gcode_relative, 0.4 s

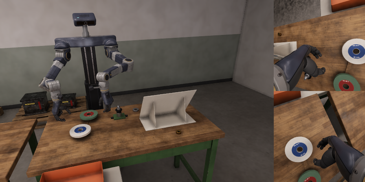R 553 -194 156, -25 54 -80, 33 -73 -59, 44, tips 15 17 124, 24 76 125, 6 76 125, -10 40 66, -21 39 60. L 559 65 189, -48 -31 -82, -68 -46 57, 44, tips 15 -18 124, 24 -76 125, 6 -77 125, -10 -40 66, -21 -39 60. Base. Camera 1738 47 782, -90 21 -38, 24 97 -3

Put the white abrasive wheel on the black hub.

T1 G91 G1 X9.1 Y-0.3 Z-19.2 A4.1 B1.6 C-7.2 S43.6
T2 G91 G1 X8.0 Y-25.9 Z-21.5 A-2.6 B3.6 C15.8 S43.4
